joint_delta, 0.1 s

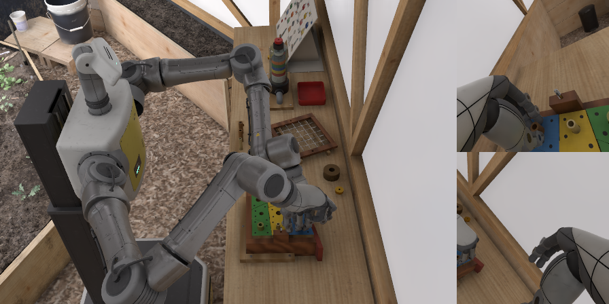R joints 65 85 -32 111 93 -80 24, 612 -384 342, 0 0 -100, 94 34 0, 66, tips 12 10 134, 25 92 135, 7 92 135, -11 43 71. L joints 96 24 -92 96 69 -36 40, 617 -199 100, 3 -5 -100, -43 90 -6, 9, tips 16 -37 134, 26 -62 135, 7 -61 136, -11 -45 65. Torso joints 646. Base. Camera 517 -1117 1268, -7 73 -69, 100 3 -7

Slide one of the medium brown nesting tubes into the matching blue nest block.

R500500500500500500500501t500500500m500500500r500500500 L499499500499500501499501t500501500i500499500m500499500r500500500 B500500500
